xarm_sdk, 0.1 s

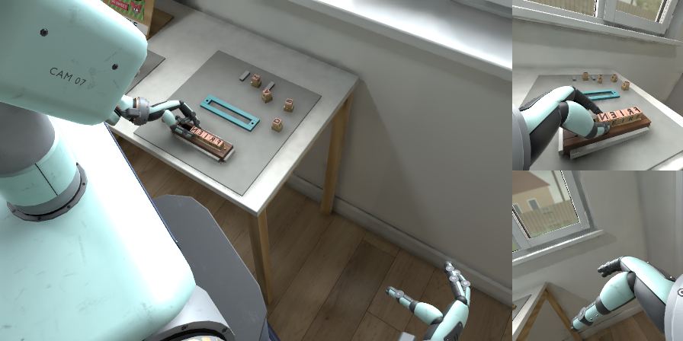R 388 -210 164, 24 87 -43, 97 -23 6, 81, tips 13 -10 103, 18 89 104, 3 90 105. L 270 371 34, 32 -72 -61, -92 -39 -1, 6, tips 13 -27 104, 13 -52 106, 5 -38 53. Base. Camera 85 -278 832, 26 49 -84, 84 -55 -6
right.set_servo_cartesian([387.8, -209.6, 163.8, 171.9, -64.5, 83.7])
right.set_gripper_position(850)
right.move_thumb(12.6, -10.3, 103.3)
right.move_index(17.8, 89.0, 104.3)
right.move_middle(3.4, 89.6, 105.3)
left.set_servo_cartesian([269.9, 371.0, 34.3, -179.0, -52.2, -67.5])
left.set_gripper_position(60)
left.move_thumb(13.1, -26.7, 104.4)
left.move_index(12.8, -52.3, 105.6)
left.move_middle(5.3, -37.7, 53.2)
base.move(0.0, 0.0, 0.0)

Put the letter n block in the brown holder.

right.set_servo_cartesian([387.6, -209.6, 163.9, 171.9, -64.5, 83.7])
left.set_servo_cartesian([270.1, 371.2, 34.9, -179.0, -52.2, -67.5])
left.set_gripper_position(95)
left.move_thumb(13.1, -24.1, 104.4)
left.move_index(12.8, -55.3, 105.7)
left.move_middle(5.2, -37.7, 53.2)
